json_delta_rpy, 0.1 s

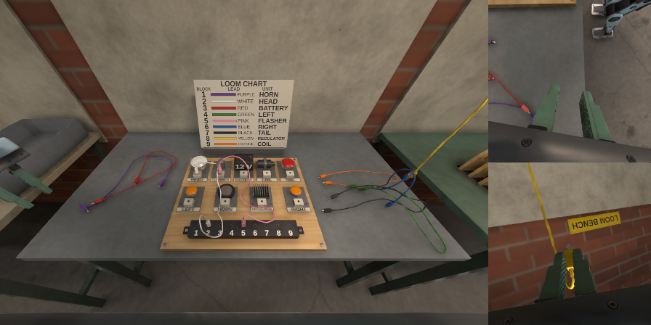R 481 -463 747, 83 46 -32, -48 88 0, 11. L 389 469 233, -7 -29 -95, -96 26 -1, 28. Base. Head 0 45. Camera 183 0 543, 71 0 -70, 0 -100 0

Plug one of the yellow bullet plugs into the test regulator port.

{"right": {"grip": 0.00}}
